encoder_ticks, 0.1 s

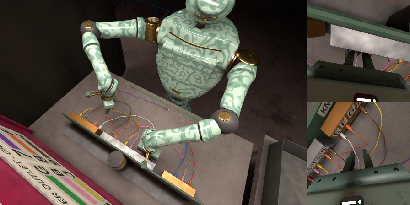R joints 105 52 -117 111 -133 84 -105, 482 -287 127, 23 -15 -96, -58 -82 -1, 24. L joints 92 7 -113 65 -112 75 -140, 565 43 61, 15 0 -99, 1 -100 0, 23. Torso joints 375. Base. Camera 687 117 842, -47 -24 -85, -50 86 4
3244,2635,715,3314,537,3006,856,24,3092,2128,767,2788,772,2897,458,23,375,0,0,2048

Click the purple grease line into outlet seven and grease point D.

3246,2651,711,3327,531,3009,864,24,3100,2132,767,2801,772,2902,463,23,375,0,0,2048
